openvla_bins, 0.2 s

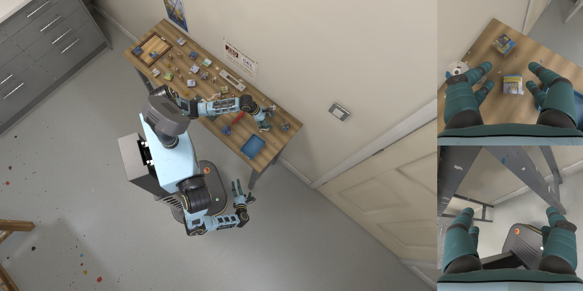R 139 261 1630, 8 -63 78, 59 66 47, 112, tips 19 -66 131, 19 66 131, -19 66 131, -19 -66 131. L 284 -138 1525, 65 35 67, -20 93 -30, 57, tips 19 37 131, 19 -37 131, -19 -37 131, -19 37 131. Base. Camera 2324, -5 -32 -95

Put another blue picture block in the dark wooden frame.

128 128 128 128 128 128 255 128 128 128 128 128 128 128 128 128 128 128 128 129 132 126 128 129 129 129 128 128 128 128 128 128 128 128 128 128 128 128 128 128 128
